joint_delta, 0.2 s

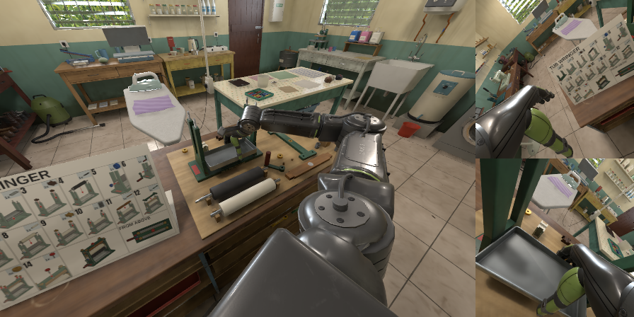R joints 69 84 -72 109 61 -60 47, 468 -442 86, -1 0 -100, 97 -26 -1, 96, tips 15 -12 123, 21 100 125, 4 99 126, -13 99 122, -27 96 106. L joints 106 80 -55 119 101 -98 28, 352 326 344, 1 0 -100, -97 26 -1, 96, tips 15 12 123, 21 -106 124, 4 -106 125, -13 -107 122, -28 -104 102. Torso joints 432. Base. Head -47 42. Camera 79 -61 528, 51 -54 -67, -73 -69 0

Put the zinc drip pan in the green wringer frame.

R487465494450486522491486t499536503i500480502m500487500r500491501l500500501 B500500500 E501500
